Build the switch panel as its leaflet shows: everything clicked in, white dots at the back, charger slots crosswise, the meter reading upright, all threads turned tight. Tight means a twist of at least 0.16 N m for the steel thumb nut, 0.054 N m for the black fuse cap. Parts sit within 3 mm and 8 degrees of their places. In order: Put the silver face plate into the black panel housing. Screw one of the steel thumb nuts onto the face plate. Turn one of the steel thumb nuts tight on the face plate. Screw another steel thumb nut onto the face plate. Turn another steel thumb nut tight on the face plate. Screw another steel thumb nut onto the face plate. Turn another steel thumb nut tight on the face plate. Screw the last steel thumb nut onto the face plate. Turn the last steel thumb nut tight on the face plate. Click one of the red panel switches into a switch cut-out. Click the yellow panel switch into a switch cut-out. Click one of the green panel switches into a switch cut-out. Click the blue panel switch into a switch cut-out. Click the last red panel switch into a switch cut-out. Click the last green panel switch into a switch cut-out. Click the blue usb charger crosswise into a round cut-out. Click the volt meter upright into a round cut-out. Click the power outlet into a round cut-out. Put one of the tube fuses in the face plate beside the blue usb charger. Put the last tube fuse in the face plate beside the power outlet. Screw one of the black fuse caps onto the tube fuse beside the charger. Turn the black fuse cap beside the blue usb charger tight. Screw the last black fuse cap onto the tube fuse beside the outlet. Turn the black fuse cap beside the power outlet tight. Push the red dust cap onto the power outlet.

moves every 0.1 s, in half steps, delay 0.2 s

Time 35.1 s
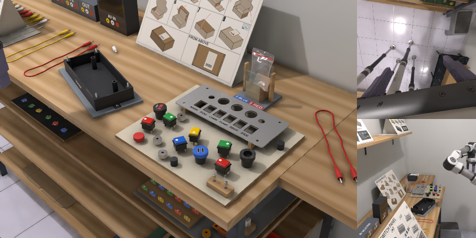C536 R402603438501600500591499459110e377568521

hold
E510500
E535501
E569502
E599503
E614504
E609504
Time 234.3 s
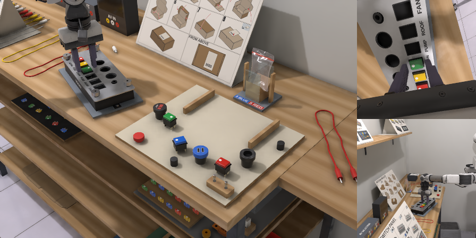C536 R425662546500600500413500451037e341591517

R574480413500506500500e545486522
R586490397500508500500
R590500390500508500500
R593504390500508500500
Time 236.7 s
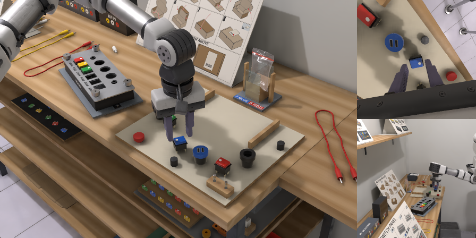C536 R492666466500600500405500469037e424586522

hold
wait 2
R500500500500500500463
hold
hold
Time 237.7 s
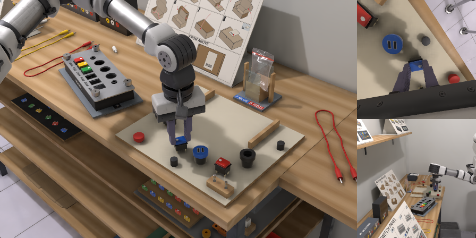C536 R492668466500600500405500469026e425588522

R500458500
R492436509500510500500
R477430525500526500500
R457442550499552501500
R435460576499580501500
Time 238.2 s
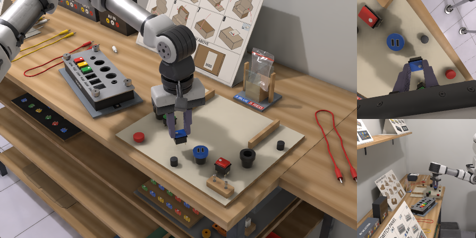C536 R492661467500600500404500471026e423585522

R420476593499602501500
R416488594499610501500e377542534
R419494591499610501500
R423498590499610501500
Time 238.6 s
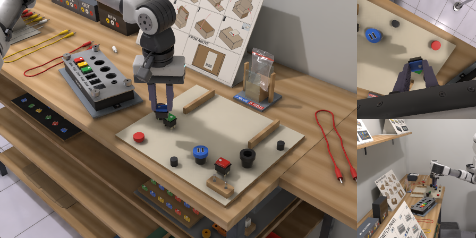C536 R480652480500600500402501521026e404585528

R423500590499612501500
R423500587500612500500
R423498587500612500500
R424498588500612500500
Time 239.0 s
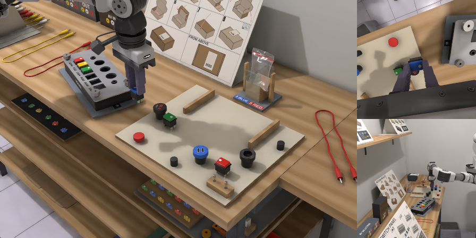C536 R464651499500600500444501583026e380594531

R424498588499610501500
R424500588499608501500
R422502591500606500500
R419504594500606500500
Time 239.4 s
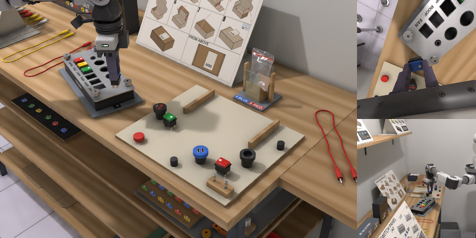C536 R449650516501600500517500599026e360602528

R427510585500594500500
R446518562499568501500e458500478
R469520537500540500500e474486484
R485512516e491482492
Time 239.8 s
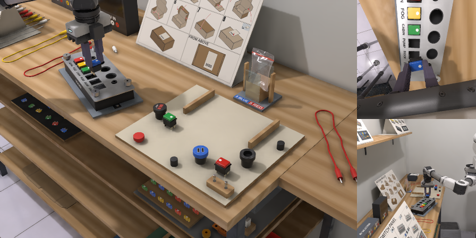C536 R433651534501600500577500564026e345608522

R496504504
hold
hold
hold
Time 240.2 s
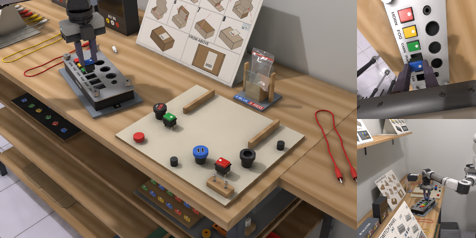C536 R429654539500600500587500549026e342606520

hold
R501500499
hold
R501500499
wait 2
R500508500
R500514500500498500500
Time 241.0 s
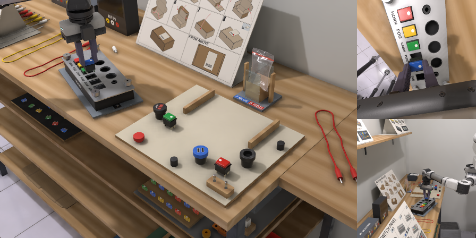C536 R429654539500600500587500549026e342606520

R500518500
R500516500500498500500
R500518500500498500500
R500522500
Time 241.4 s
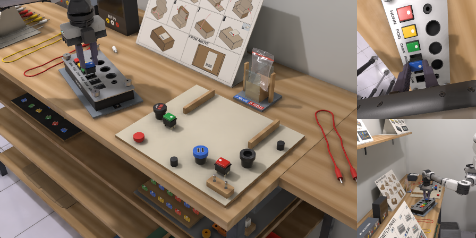C536 R429656539500600500587500550026e342607520

R500524500
R500524500
R500524500
R500524500
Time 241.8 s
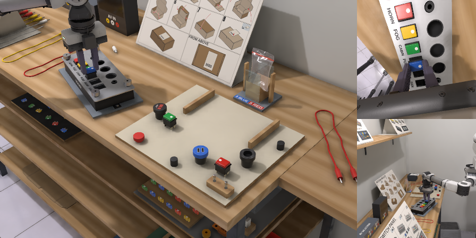C536 R429661539500600500586500551026e342609520

R500524500
R500524500
R500526500
R500524500
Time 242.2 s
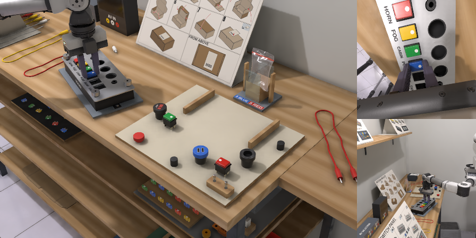C536 R429664539501600500586499551026e341611520

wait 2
R500510500
R500498500
R500494500
hold
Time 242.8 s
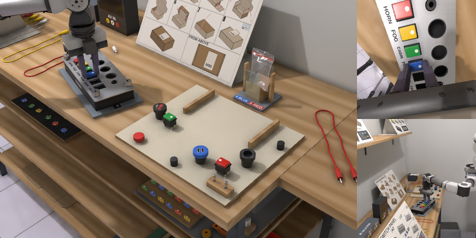C536 R429664539501600500586499551026e341611520

hold
R500494500499500501511
hold
hold
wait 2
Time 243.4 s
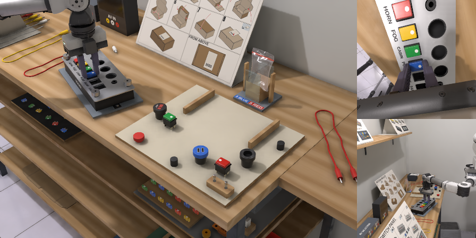C536 R429664539501600500586499550030e341611520

hold
R501498499
R504482496
R511466488500496500500
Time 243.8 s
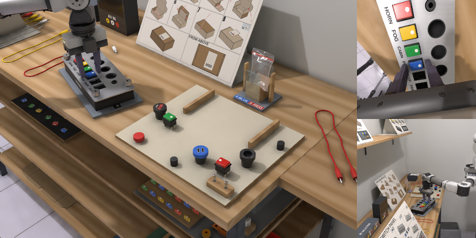C536 R429663539500600500586500551037e341611520

R534462463501484501500
R562470435501468501500
R583484413501454501500
R591494404500446500500e588486537
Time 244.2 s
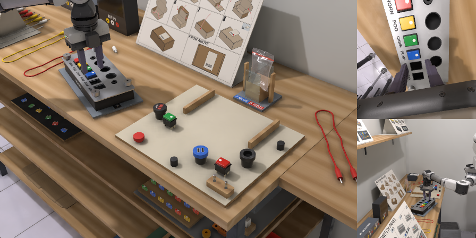C536 R433657534500600500582500557037e344607521

R593500398500442500500
R595504397501440499500
R593506398501438499500
R593506398501436499500
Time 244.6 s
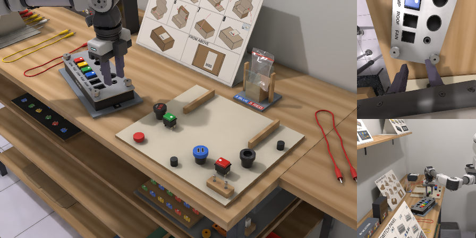C536 R452656515499600500556500583037e361603528

R595506400500434500500
R595506400501434499500
R595506400500434497500e635490489
R593506398500434497500e634492479
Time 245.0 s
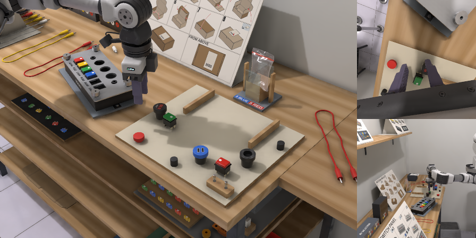C536 R470657494499600500515500599037e386598532

R593506398500434497500e633492467
R593506398501436499500e634490455
R596506398501438499500
R595508400500440497500
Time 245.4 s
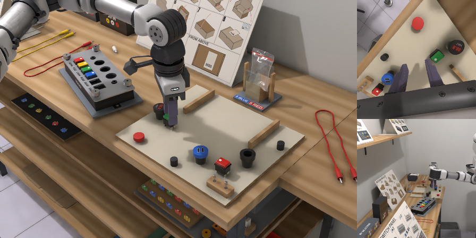C536 R489658474500600500470500595037e414596528

R592510403500444497500
R585514410500450497500
R566518431501462499500
R543520456501476499500
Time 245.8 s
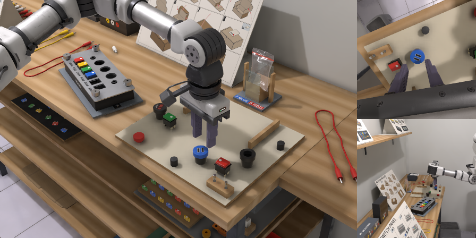C536 R508660454500600500435500576037e439594516

R520514481
R505506494499496499500
hold
hold
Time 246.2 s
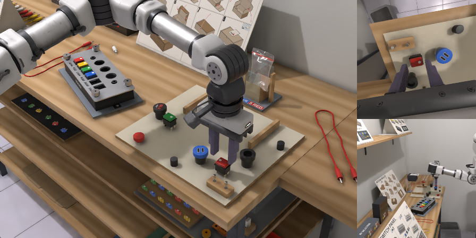C536 R516664446500600501425499566037e451596506

hold
R500518500500502500500
R501532499
R501528499500502500500
hold
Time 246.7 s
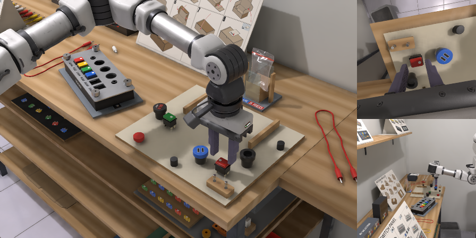C536 R516664446500600500424500566037e451596507

hold
hold
hold
R500500500500500500463
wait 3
